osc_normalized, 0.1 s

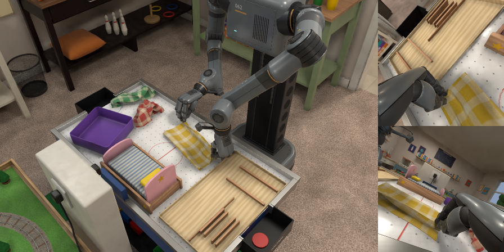R 460 -82 37, 54 10 -84, 83 -18 52, 0, tips 14 44 122, 24 48 124, 6 51 127, -13 47 121. L 525 153 34, -10 -52 -85, -17 -83 53, 0, tips 16 -39 124, 24 -50 125, 6 -48 125, -13 -47 121. Base. Camera 1227 751 1070, -50 -52 -69, -70 72 -4

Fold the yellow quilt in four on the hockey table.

[-0.008, -0.001, -0.009, -0.020, -0.017, -0.014, 1.00, 0.000, 0.000, 0.000, 0.000, 0.000, 0.000, 0.000, 0.000, 0.000, 0.000, 0.000, 0.000, -0.002, 0.007, -0.009, -0.013, -0.004, -0.001, 1.00, 0.000, 0.000, 0.000, 0.000, 0.000, 0.000, 0.000, 0.000, 0.000, 0.000, 0.000, 0.000, 0.000, 0.000, 0.000]
